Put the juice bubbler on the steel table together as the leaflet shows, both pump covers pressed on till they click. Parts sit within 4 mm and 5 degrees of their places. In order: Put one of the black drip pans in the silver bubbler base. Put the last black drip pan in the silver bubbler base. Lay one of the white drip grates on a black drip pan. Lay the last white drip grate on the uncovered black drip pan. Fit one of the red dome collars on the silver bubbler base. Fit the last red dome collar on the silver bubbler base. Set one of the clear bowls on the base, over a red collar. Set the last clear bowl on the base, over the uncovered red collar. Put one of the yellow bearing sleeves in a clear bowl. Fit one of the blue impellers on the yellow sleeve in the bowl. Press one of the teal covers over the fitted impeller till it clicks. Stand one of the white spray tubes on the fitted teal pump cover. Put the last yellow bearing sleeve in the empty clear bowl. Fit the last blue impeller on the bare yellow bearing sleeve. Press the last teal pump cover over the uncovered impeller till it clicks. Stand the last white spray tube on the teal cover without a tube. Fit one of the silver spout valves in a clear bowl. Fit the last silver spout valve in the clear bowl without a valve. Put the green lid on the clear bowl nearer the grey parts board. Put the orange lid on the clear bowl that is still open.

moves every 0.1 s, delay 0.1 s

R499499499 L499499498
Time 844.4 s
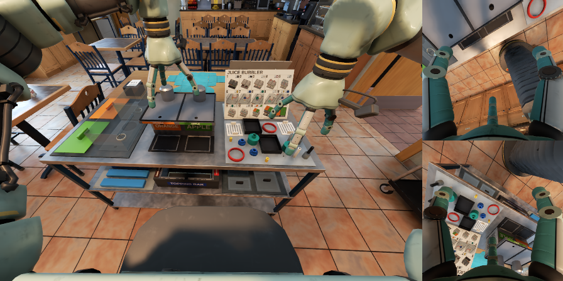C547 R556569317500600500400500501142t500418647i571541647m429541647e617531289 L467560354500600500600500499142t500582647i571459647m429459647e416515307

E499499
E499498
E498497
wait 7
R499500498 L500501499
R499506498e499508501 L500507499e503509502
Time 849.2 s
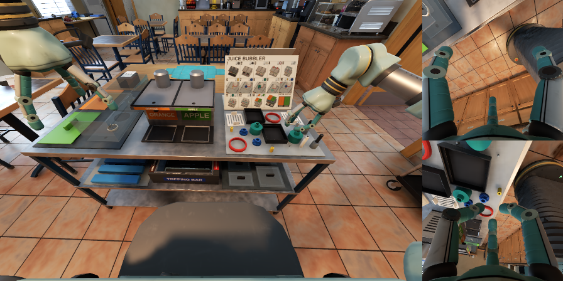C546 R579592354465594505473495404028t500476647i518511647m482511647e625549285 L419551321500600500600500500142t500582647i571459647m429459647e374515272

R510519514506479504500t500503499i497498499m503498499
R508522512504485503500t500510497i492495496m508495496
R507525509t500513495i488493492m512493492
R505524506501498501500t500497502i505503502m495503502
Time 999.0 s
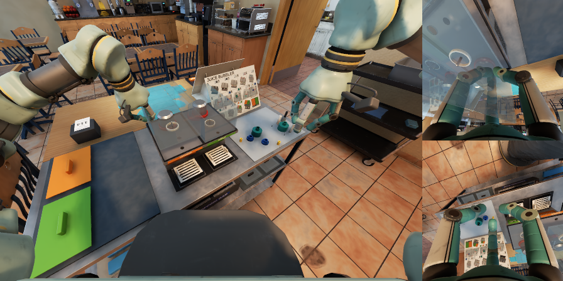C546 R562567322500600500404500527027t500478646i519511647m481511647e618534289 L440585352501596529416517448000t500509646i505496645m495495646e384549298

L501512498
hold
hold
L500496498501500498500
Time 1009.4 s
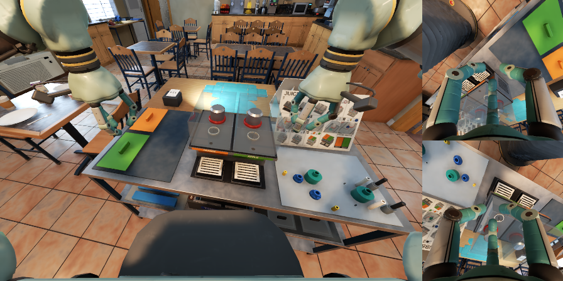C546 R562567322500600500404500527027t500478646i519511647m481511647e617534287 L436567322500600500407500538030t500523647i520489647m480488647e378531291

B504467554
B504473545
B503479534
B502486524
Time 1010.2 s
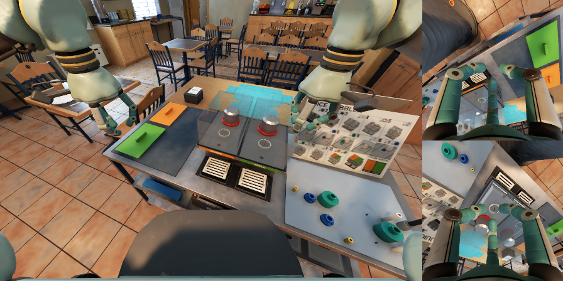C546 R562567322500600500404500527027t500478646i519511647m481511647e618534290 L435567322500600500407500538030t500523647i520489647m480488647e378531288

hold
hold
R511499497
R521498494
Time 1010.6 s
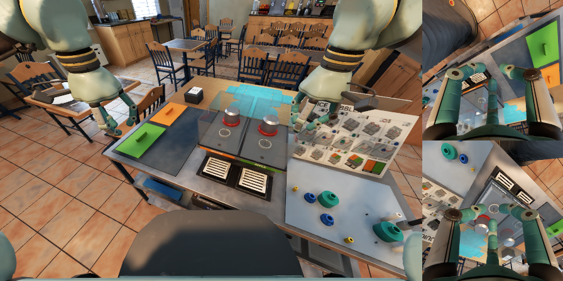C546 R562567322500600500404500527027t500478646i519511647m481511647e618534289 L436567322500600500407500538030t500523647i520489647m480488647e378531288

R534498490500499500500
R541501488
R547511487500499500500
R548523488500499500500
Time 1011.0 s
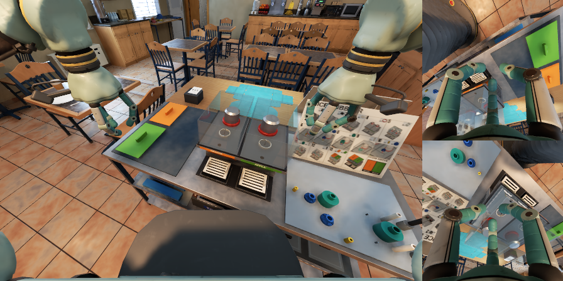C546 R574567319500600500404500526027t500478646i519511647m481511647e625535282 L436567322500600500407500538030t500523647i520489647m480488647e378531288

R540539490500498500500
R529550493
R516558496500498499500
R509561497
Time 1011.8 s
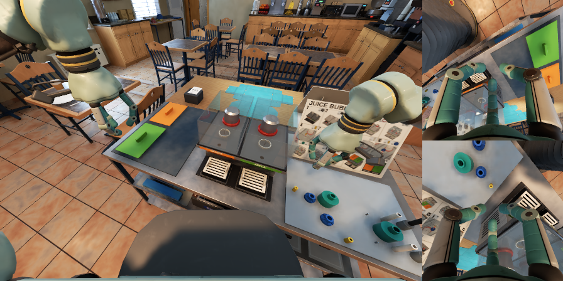C546 R590604316500600500403500523027t500478646i519511647m481511647e637554265 L436567322500600500407500538030t500523647i520489647m480488647e378531288

R505560498
R504556498
R502549498
R501542499
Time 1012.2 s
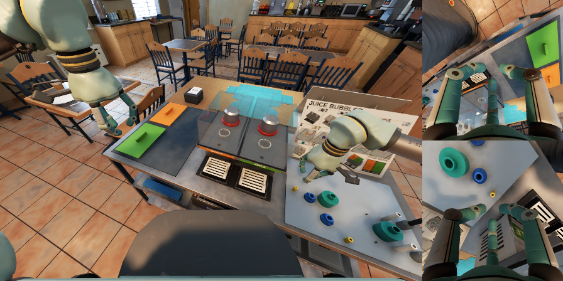C546 R591626315500600500402500522027t500478646i519511647m481511647e638562263 L436567322500600500407500538030t500523647i520489647m480488647e378531288

R500532499
R499524499e498505504
R499513499e498502504
R499505499
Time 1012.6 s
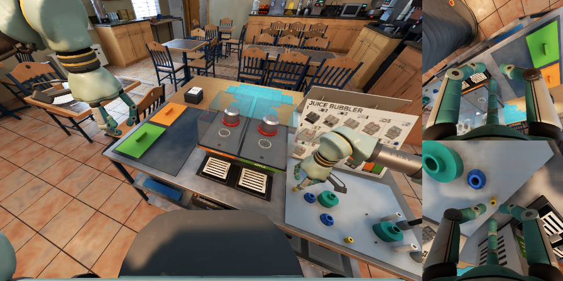C546 R592638315500600500402500522027t500478646i519511647m481511647e637567263 L436567322500600500407500538030t500523647i520489647m480488647e378531288

hold
hold
hold
hold
hold
R499498499
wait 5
R499508499
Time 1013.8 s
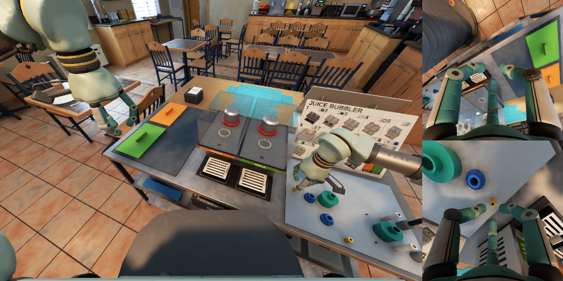C546 R591639315500600500402500522027t500478646i519511647m481511647e637567263 L436567322500600500407500538030t500523647i520489647m480488647e378531288

R498517499500499501500
R498524499
R499523500t500504500i496498500m503498500
R499521499500500500500i496497500m504497500
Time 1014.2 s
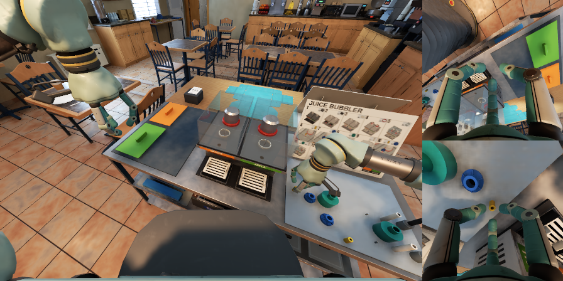C546 R591645315499600500402499521027t500478646i519511647m481511647e637569263 L436567322500600500407500538030t500523647i520489647m480488647e378531288

R500518499t500504500i495497500m504497500
R499511499t500504500i495497500m504497500
Rt500504500i495497500m505498500
Rt500504500i495497500m505498500
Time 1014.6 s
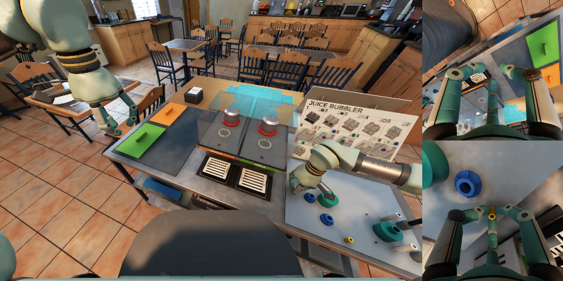C546 R591651315499600500402499521015t500484646i513508647m486508647e636572264 L436567322500600500407500538030t500523647i520489647m480488647e378531288

Rt500505500i495497500m505498500
Rt500501499i497498498m503498498
Rt500505497i492495495m507495495
Rt500509495i487492491m512493492
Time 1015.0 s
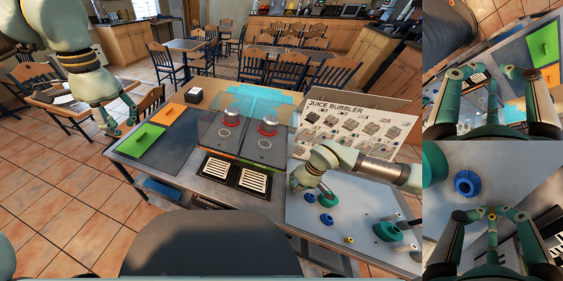C546 R591651315499600500402499521011t500485647i511506647m489507647e636572264 L436567322500600500407500538030t500523647i520489647m480488647e378531288

R500497499t500511494i486492491m513493492
R500488499m512493493
R500476499
R499462499t500510495i488492492
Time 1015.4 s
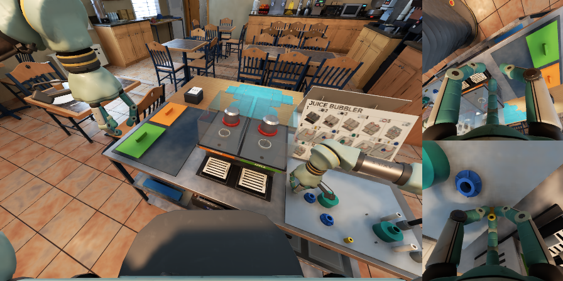C546 R591649315499600500402499521008t500486646i509506646m490506646e636572264 L436567322500600500407500538030t500523647i520489647m480488647e378531288

R499453499
R499443499500501500500
R498437500
R497434501
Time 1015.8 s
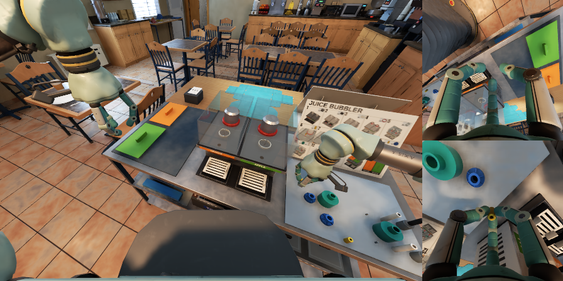C546 R591632315499600500402499522008t500486646i509506646m490506646e637566263 L436567322500600500407500538030t500523647i520489647m480488647e378531288

R495433502499501500500
R494433502
R493432503e493473515
R493432503500501499500e492470516
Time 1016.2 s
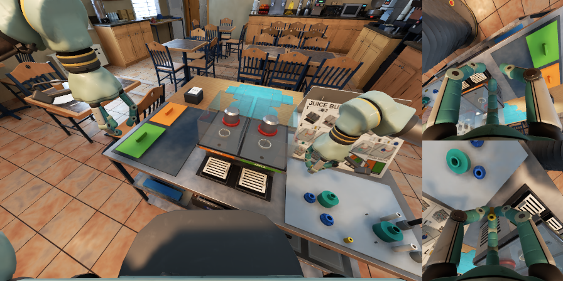C546 R589609316499600500403499523008t500486646i509506646m490506646e637559264 L436567322500600500407500538030t500523647i520489647m480488647e378531288

R492433504i488492493m511492493e490469518
R488435505500501500500e487468520
R482437509500501500500
R471446515
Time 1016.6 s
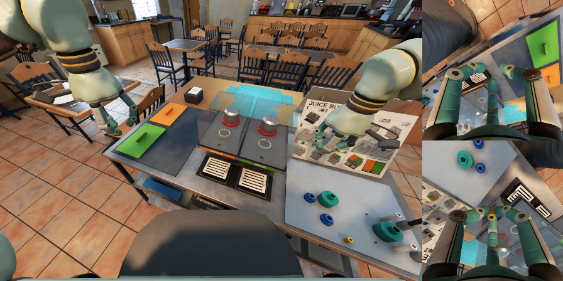C546 R586585318499600500403499524009t500486646i510506646m490506646e635548269 L436567322500600500407500538030t500523647i520489647m480488647e378531288

R460457522500501500500
R450474528500501500500i490492493m509492494
R445486531t500507497i492493495m507494496
R443496532500501500500
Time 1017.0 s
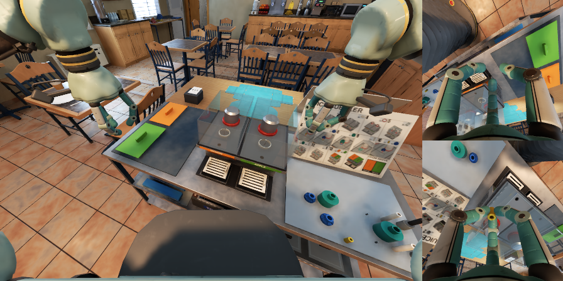C546 R572571327500600500403500525009t500486646i510506646m490506646e625537282 L436567322500600500407500538030t500523647i520489647m480488647e378530288

R443499533500501500500m507494496
R443500533t500509496
R442499533501501500500m508494495
R442499532t500511495i490493494m510493494
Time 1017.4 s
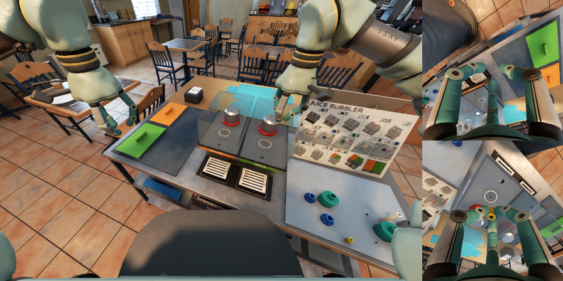C546 R552571339500600499403500526009t500485646i510505646m489506646e608534299 L436567322500600500407500538030t500523647i520489647m480488647e378530288

R442499532501501500500t500512494i488492492m511492493
R443499532
R444501532500501501500i489492493
R446508531501501501500
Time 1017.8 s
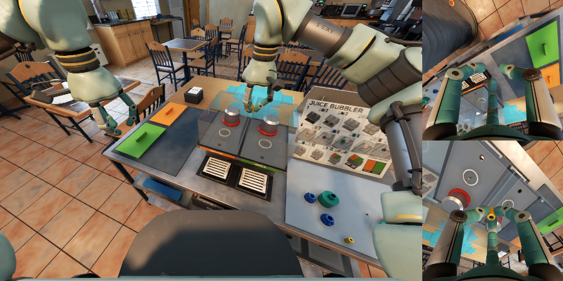C546 R531571351500600499404501527009t500486646i509505646m489505646e588532310 L436567322500600500407500538030t500523647i520489647m480488647e379530288

R451518528501501501500
R465533520501501500500
R481546511
R495550503
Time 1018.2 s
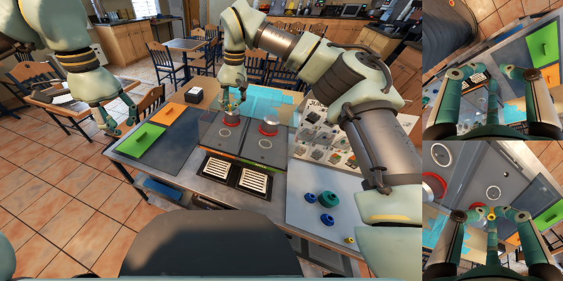C546 R515578360500600499404500528009t500486646i510505646m489505646e569535317 L436567322500600500407500538030t500523647i520489647m480488647e379530288

R501545499
R502535499
R501526498
R500515498
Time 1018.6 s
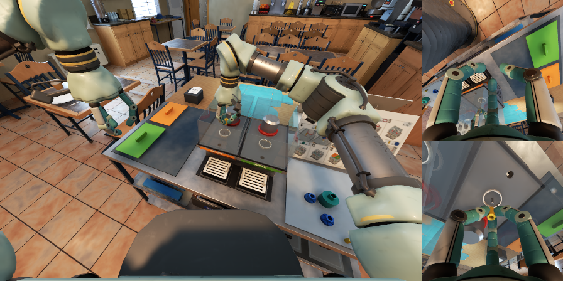C546 R514594361500600500404500529009t500486646i510505646m489505646e569547319 L436567322500600500407500538030t500523647i520489647m480488647e379530288

hold
hold
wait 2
Ri490491493
R502499499
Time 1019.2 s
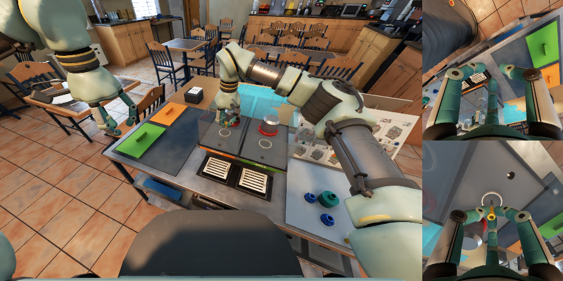C546 R514597361500600500404500529009t500486646i510505646m489505646e570550319 L436567322500600500407500538030t500523647i520489647m480488647e379530288

R503499499
hold
Rm510491494
hold
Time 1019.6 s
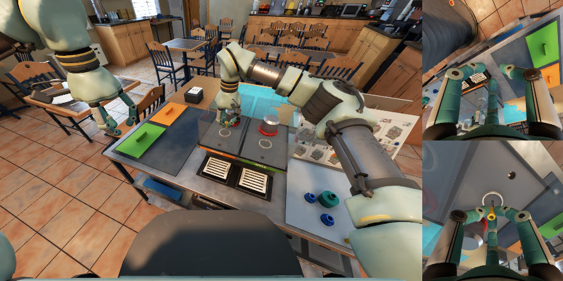C546 R515597361500600500404500529009t500486646i510505646m489505646e570550319 L436567322500600500407500538030t500523647i520489647m480488647e379530288

hold
hold
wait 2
R501500498
R500502498
